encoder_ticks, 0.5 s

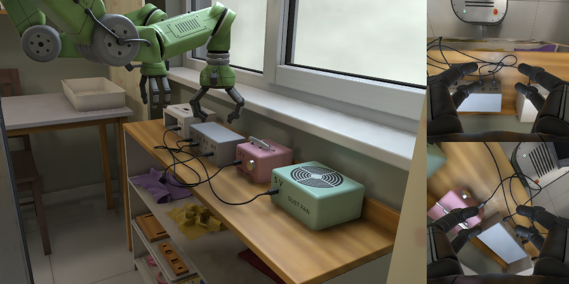R joints -15 -19 53 70 46 -129 -83, 440 -99 174, 0 0 -100, -82 57 0, 55, tips 18 -36 135, 18 35 135, -18 35 135, -18 -35 135. L joints -10 -30 38 100 127 139 47, 354 150 174, 0 0 -100, 0 100 0, 60, tips 18 38 139, 18 -39 139, -18 -38 139, -18 38 139. Torso joints 846. Base. Camera -24 -915 436, 46 83 -33, 88 -48 1
1873,1827,2647,2840,2576,580,1099,55,18,-36,135,18,35,135,-18,35,135,-18,-35,135,1932,1710,2479,3186,3488,3630,2580,60,18,38,139,18,-39,139,-18,-38,139,-18,38,139,846,0,0,2048

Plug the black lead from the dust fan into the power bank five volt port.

done
